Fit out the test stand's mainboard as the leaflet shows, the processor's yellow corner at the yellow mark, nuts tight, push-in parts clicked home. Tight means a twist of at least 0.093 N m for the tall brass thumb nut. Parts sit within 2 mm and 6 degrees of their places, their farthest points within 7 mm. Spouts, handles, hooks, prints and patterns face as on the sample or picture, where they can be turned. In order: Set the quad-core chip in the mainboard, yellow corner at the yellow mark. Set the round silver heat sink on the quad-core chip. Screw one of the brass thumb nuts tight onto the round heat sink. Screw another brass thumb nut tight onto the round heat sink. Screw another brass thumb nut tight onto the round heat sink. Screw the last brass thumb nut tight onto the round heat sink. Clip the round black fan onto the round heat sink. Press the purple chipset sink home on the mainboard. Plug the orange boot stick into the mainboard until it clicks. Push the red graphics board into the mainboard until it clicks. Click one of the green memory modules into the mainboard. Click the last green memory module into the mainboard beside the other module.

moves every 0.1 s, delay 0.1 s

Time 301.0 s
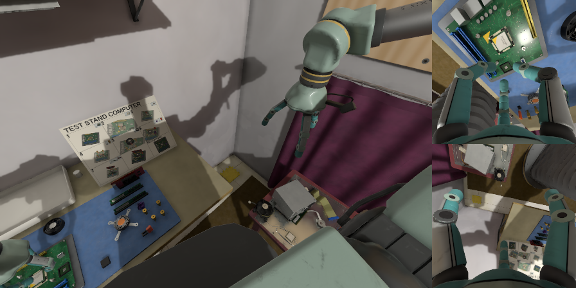C545 R553580345500600500410500456142t500418647i571541647m429541647e606501303 L377643273500600500435500576042t500531647i525486647m475486647e358566207

L536499536t500506500m493496500
L539501539
L541501540
L541501540
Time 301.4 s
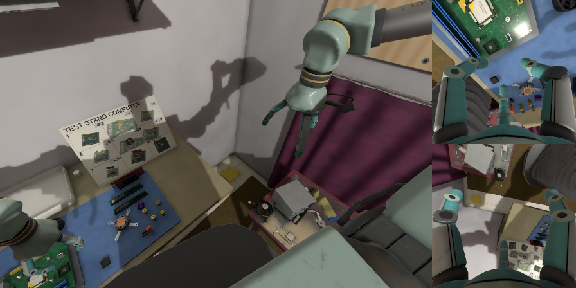C545 R553580345500600500410500456142t500418647i571541647m429541647e606501303 L389643285500600499434500575064t500540647i535480647m466480647e359568221

L541500539501500500500
L540501539
L539502538
L535506535
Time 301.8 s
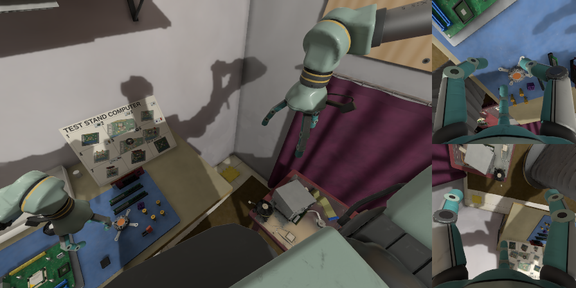C545 R553580345500600500410500456142t500418647i571541647m429541647e606501303 L402643299500600500434500575064t500540647i535480647m466480647e363572239

L529511529
L520517519500499500500
L511519509
L504514502
